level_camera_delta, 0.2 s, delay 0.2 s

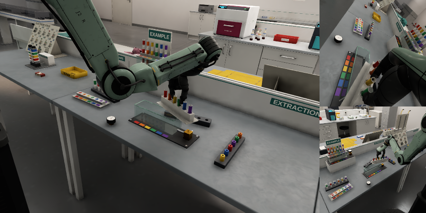R 98 398 876, 1 100 -1, -55 1 83, 22, tips 20 28 149, 20 83 150, 8 54 76, -13 52 67. Base. Camera 587, 2 45 89, 100 -5 0

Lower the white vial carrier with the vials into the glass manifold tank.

R438501553500471500485t501515497i502485497m500499501r500500500 B500500500
